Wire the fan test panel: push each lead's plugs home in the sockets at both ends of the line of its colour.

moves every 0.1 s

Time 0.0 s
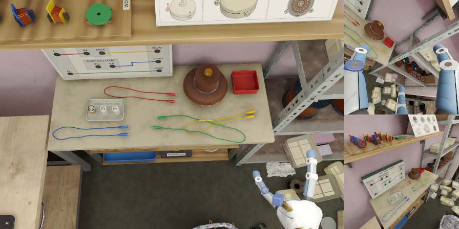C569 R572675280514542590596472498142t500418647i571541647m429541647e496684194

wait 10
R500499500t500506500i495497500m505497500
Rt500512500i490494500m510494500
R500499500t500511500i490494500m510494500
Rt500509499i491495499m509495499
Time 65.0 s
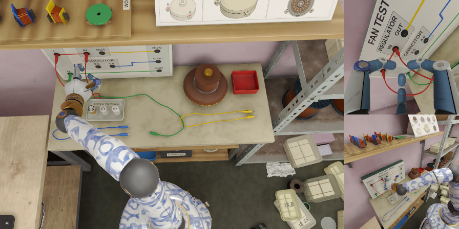C569 R418728385497541591501591459027t500479633i519511633m481511633e478675279

R508494506500497499500
R511492508501496499500e510497498
R514490510501495499500e513497497
R517489511501494498500e514497495
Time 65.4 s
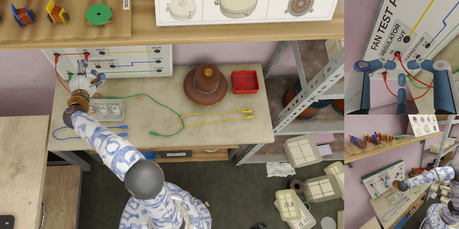C569 R421726388494540591504592460027t500479633i519511633m481511633e482674278

R519487510502493497500e514496492
R521486509503493497500e514495490
R523485508503492496500e514495488
R525485507503491494500e513496485
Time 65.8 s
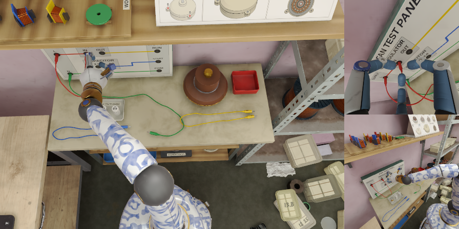C569 R429720392486537592512593464027t500479633i519511633m481511633e488672274

R526486505504490493500e511496483
R527487503504490491500e509496482
R527489500504489490500e506496480
R528492497503489488500
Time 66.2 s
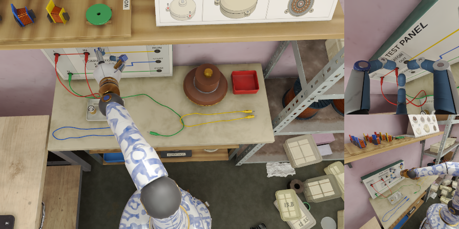C569 R441713393476534591530592473027t500479633i519511633m482511633e492671266

R527497494502488487500
R527502492501488486500e493499481
R527510490500488484500e488499483
R528518488498489483500e484500486
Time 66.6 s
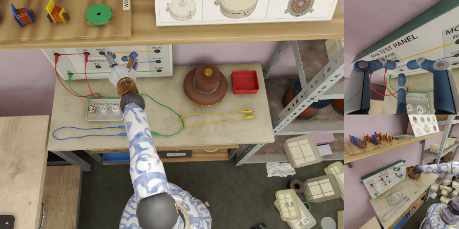C569 R452714389468538587552583482027t500479633i519511633m482511633e489670258

R528523486497489483500e482501490
R529529484494489484500e479503494
R529534482492489484500e476504500
R530539480489489485500e475505505
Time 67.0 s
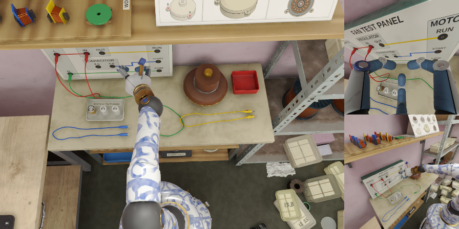C569 R462724384466550580570570487027t500479633i519511633m482511633e480671255

R531542478487490487500e476505510
R531544475486490489500e477506515
R530543473485491491500e479507519
R529542471484492494500e481508522
